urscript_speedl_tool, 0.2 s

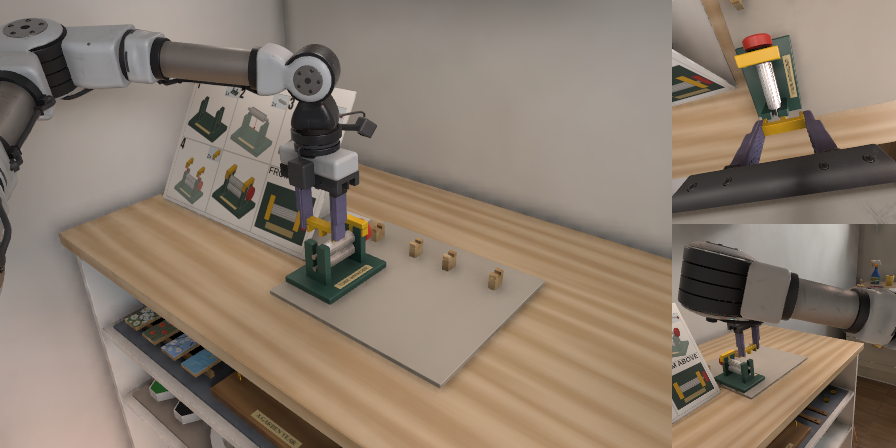R -33 397 734, 1 100 0, 75 -1 -67, 53. Base. Camera 520, -2 47 88, 100 3 0

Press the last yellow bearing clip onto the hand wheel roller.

speedl(in_tool([0.003, -0.041, 0.030, 0.00, 0.00, 0.03]), a=5)
rq_move(155)
set_base([0.000, 0.000, 0.00])
